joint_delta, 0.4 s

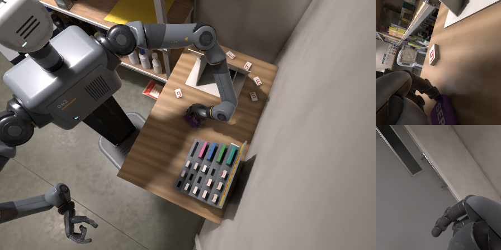R joints 41 83 -122 105 -62 -86 -122, 420 -368 116, 87 44 -21, 47 -87 14, 23, tips 16 19 123, 26 74 125, 6 44 75, -13 40 67. L joints 57 70 -106 75 -49 81 -17, 353 312 18, -10 -49 -87, 100 -7 -7, 55, tips 16 3 124, 28 -94 126, 6 -44 75, -13 -40 66. Torso joints 780. Base. Camera 614 0 1145, -21 22 -95, 72 69 0

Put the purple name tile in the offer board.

R500500500500500500500501t500500500i500500500m500500500r500500500 L508515502519497506509480t502479501i499518500m500500495r500500496 B500500500
